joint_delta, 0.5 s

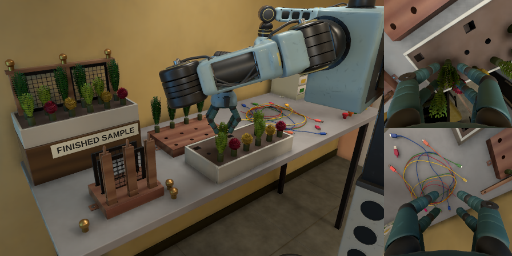R joints 96 61 -92 100 93 -92 -11, 483 -289 254, 0 0 -100, 64 77 0, 32, tips 19 -24 131, 19 24 131, -19 24 131, -19 -24 131. L joints 67 49 -83 125 -109 90 -54, 365 135 138, 0 0 -100, -64 -77 0, 30, tips 19 24 131, 19 -22 131, -19 -24 131, -19 23 131. Torso joints 758. Base. Camera -190 871 552, 63 -66 -41, -73 -69 0

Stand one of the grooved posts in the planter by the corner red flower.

R500500500500500500500501t500500500i500499500m500500500r500501500 L515502515510523517504506t500502500i500496500m500497500r500503500 B500500500
